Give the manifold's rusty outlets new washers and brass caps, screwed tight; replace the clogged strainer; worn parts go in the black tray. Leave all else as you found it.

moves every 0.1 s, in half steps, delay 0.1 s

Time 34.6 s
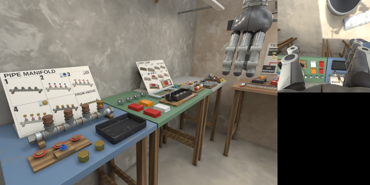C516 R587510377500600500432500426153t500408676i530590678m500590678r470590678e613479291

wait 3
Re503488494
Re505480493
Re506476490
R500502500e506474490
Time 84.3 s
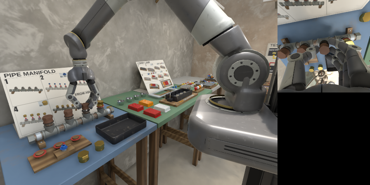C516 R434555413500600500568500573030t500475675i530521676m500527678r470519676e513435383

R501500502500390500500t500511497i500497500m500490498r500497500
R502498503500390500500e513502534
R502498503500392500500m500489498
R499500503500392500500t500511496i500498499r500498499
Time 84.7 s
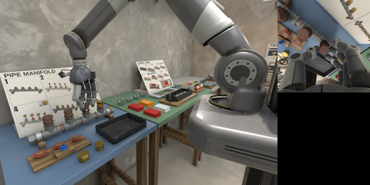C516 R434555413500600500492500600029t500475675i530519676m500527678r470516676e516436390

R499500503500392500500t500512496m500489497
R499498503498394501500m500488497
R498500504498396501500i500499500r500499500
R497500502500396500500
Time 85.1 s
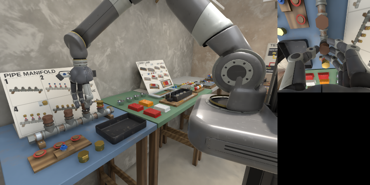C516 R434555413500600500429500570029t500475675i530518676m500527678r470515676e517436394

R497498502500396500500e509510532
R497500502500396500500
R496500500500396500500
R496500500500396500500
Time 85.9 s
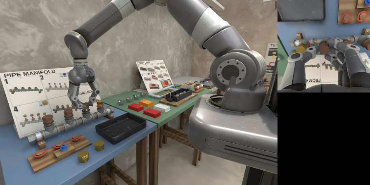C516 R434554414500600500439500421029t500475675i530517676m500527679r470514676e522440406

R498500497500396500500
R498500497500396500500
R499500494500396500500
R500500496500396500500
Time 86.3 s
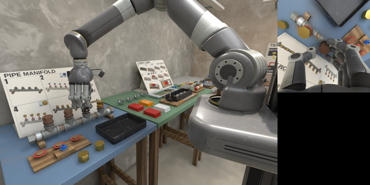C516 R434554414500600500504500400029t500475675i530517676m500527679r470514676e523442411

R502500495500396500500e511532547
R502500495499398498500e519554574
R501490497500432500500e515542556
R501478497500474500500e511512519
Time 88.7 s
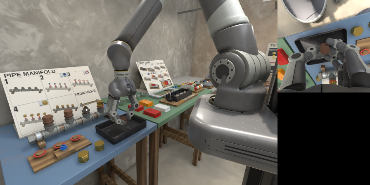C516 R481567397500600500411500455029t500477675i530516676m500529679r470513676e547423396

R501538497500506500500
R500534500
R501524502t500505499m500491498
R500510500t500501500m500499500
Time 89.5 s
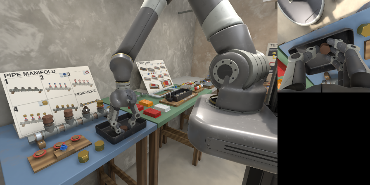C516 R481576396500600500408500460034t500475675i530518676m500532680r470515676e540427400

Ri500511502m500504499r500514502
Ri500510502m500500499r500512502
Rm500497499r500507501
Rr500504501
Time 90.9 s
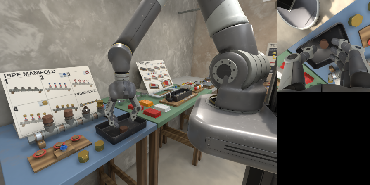C516 R480566396499600500401500488044t500466675i530533678m500533678r470533678e545423393

R448472502499604498500
R436470502500604500500e473506490
R428468502501604502500e469510494
R421468503501604502500
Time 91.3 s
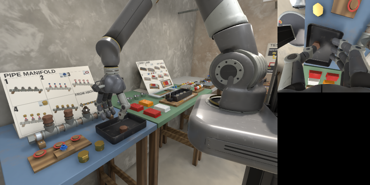C516 R469560397500600500422500562045t500465675i530534678m500533678r470533678e540423389

R415468505500604500500
R412468504500604500500
R412470504501604502500
R416472502501604502500
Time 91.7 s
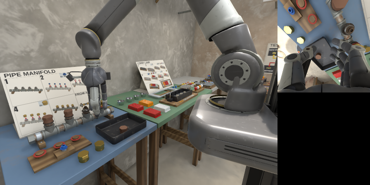C516 R451553398501600500491500600046t500465675i530534678m500533678r470533678e530426387

R419474503501604502500
R423478502501602502500e452526488
R430480503501604502500e454526487
R442486503501604502500e458524483
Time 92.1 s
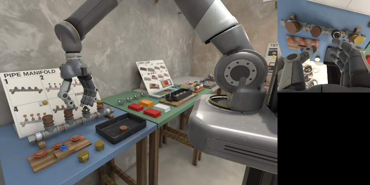C516 R433547398500600500565500576046t500465675i530534678m500533678r470533678e518432384

R452492500501604502500
R466500501501604502500
R478504501501598502500
R489502501500560500500
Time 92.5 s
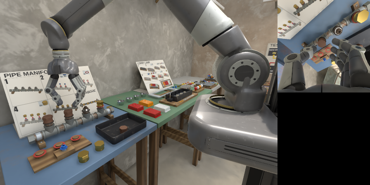C516 R421546398500600500600500497046t500465675i530534678m500533678r470533678e509437378

R498500501500520500500
hold
hold
R500516500
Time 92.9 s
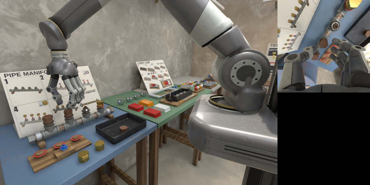C516 R420546399500600500598500479046t500465675i530534678m500533678r470533678e509438377

R501532502
R501536502
R501530502
R500528500
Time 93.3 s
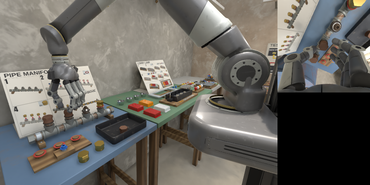C516 R420551399500600500598500479046t500465675i530534678m500533678r470533678e507439378

R500526500
R500514500
R500504500
hold
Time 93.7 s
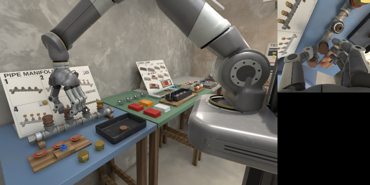C516 R420556399500600500598500479046t500465675i530534678m500533678r470533678e505441378

Rt500507500i500492500m500492500r500491500
Rt500511500i500488500m500488500r500488500
Rt500511500m500488500r500488500
Rt500503500i500499500m500498500r500498500
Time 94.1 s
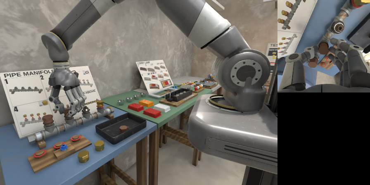C516 R420556399500600500598500479030t500472676i530524678m500525679r470523678e505441378

Rt500511497i500496499m500494498r500496498
Rt500522491i500491496m500488495r500491496
Rt500528487i500487495m500484494r500487495
Rt500526488
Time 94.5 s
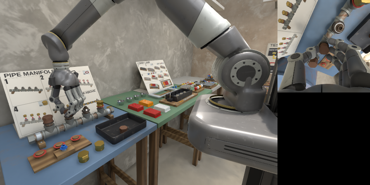C516 R420557399500600500598500479027t500476675i530516675m500526678r470515675e505441378

Rt500526489i500492498m500479494r500492498
Rm500478493
hold
Rt500524490i500499500
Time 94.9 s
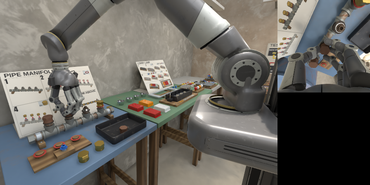C516 R420557399500600500598500479027t500477674i530509673m500527678r470508673e505441378

Rt500521491i500501501m500479494r500501501
R508498498501490502500t500524490i500500501m500478493r500500501
R506498499501472502500t500525489m500477493r500499500e508496514
R506498499500460500500t500526489i500498499m500476493r500497499
R507498501500454500500i500498499
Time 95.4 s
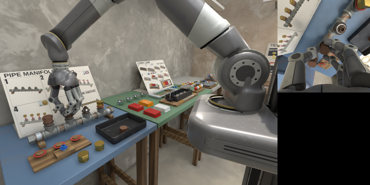C516 R420556399500600500599500489027t500477675i530509674m500527678r470508674e505441379

R508500498500452500500m500475492
R508500498500452500500
R509500500500438500500t500513495m500487497
R509500500500412500500t500500499i500501500m500500501r500501500
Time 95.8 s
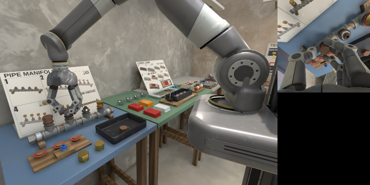C516 R419556399500600500596500528027t500478675i530508673m500528679r470506673e506441383

R507500501500396500500t500499500i500502500m500502500r500502500
R506500503499394498500t500499500e508504535
R505500502499394498500
R504500502500394500500m500500499
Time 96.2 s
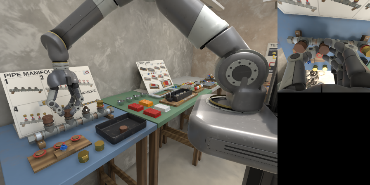C516 R420556399500600500550500587033t500473676i530509673m500529679r470507673e508442389

R503500501500394500500t500503499i500501500m500497500r500501500
R501498502500396500500
R500500504500396500500t500504498m500497500e507510533
R502500503500396500500t500505498m500496500
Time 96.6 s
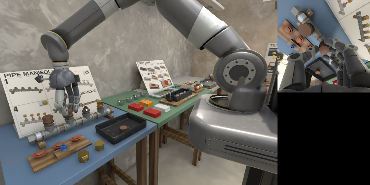C516 R420556398500600500473499596033t500473676i530510673m500528679r470508673e509443395

R501498502500396500500
R499498503500396500500t500506498m500496500
R499500503500396500500
R499500503500396500500t500507498m500495499e505514529
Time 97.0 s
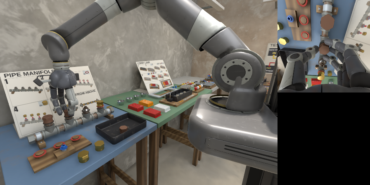C516 R421556399500600500412499548032t500473675i530510673m500528680r470508673e510445400

R498498501499396498500
R498498501499398498500t500507498
R498498501500400500500t500507498m500494498
R498498501500400500500t500508498e504514523
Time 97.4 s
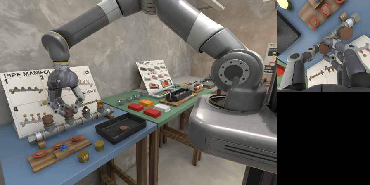C516 R421556399500600500404500471031t500474675i530510673m500528680r470508673e511448405

R497500499500400500500m500493498e504520532
R499500498500402500500t500508498
R499498498500402500500t500508498
R499498498500400500500t500508498m500492498e502516520
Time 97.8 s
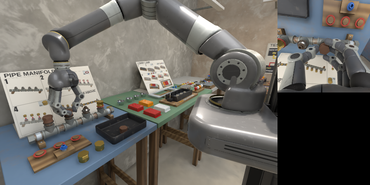C516 R421556399500600500442500418031t500474675i530510673m500528679r470508673e512451410

R499498498500400500500
R501500497500402500500t500509497m500491498
R501498497502402499500
R501498497502400499500t500509497m500490498e502514515
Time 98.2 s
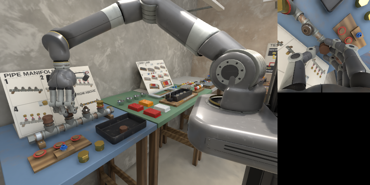C516 R420556399500600500514500401030t500474675i530510673m500528679r470508673e513454414

R502500496500402500500t500508497i500501500m500491497r500501500
R503500498500430500500t500498498i500516503m500499497r500518503e504516519
R503500498500470500500t500495499i500519504m500500497r500521504
R503498498500498500500t500494499i500518504m500501497r500520504
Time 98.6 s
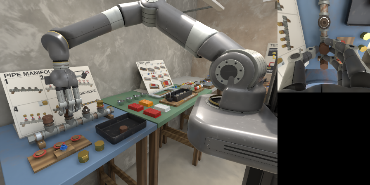C516 R420556399500600500573500432031t500473675i530513674m500527679r470511674e513457417

R502498499500510500500t500494499i500511502m500502498r500512502
R500500500500538500500t500494500i500506501m500504500r500506501e495478475
R500502500500576500500t500497501i500503501m500505502r500503501e490452441
R500498500500596500500t500498502e491456440
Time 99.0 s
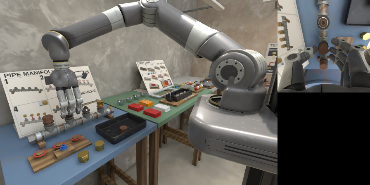C516 R421556399500600500565500424039t500467674i530531677m500529676r470531677e513455415

R500496500500600500500
R499500503500600500500
R499500503500600500500
R502498499500602500500
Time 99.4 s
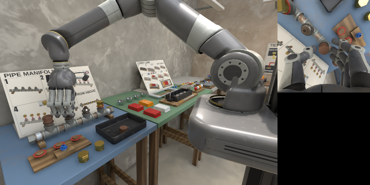C516 R420556399500600500496500400045t500465676i530533678m500533678r470533678e511448405

R502498499500602500500
R500500500500602500500
R500500500500602500500
R500500500500602500500e497492483
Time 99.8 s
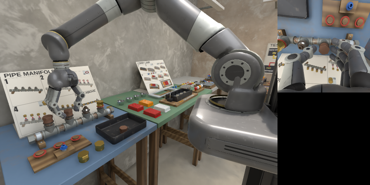C516 R420556399500600500420500440045t500465676i530533678m500533678r470533678e510445399

R500500500500602500500
R500500500500602500500
R501500497501602502500
R502500499501602502500
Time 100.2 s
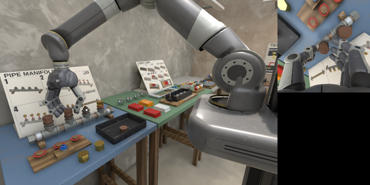C516 R420556399500600500401500515045t500465676i530533678m500533678r470533678e509443394

R501498502500602500500
R498500501500602500500
R500500500500602500500
R502498499500604500500e498494480
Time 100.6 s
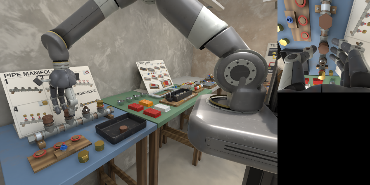C516 R420556399500600500433500574045t500465676i530533678m500533678r470533678e508442389

R500498500501606502500
R499500503501606502500
R499500498500608500500
R502500499500608500500
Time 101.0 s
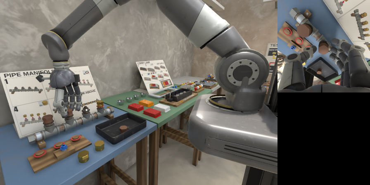C516 R420556399500600500518500598045t500465676i530533678m500533678r470533678e506441382

R500500500500608500500t500502500i500498500m500498500r500498500
R500500500500606500500t500505500i500495500m500495500r500495500
R500500500500606500500t500505500i500495500r500495500
R502500499500578500500t500505500i500495500m500495500r500495500
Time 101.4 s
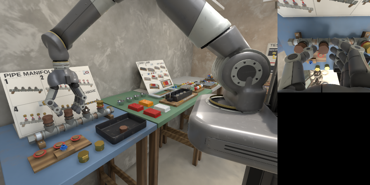C516 R420556399500600500584500554040t500467676i530530678m500530678r470530678e504441375

R500500500500534500500t500505500i500495500m500495500r500495500
Rt500505500i500496500m500495500r500496500
R501500502t500507498i500497499m500497499r500497499
Rt500517493i500493497m500492497r500493497
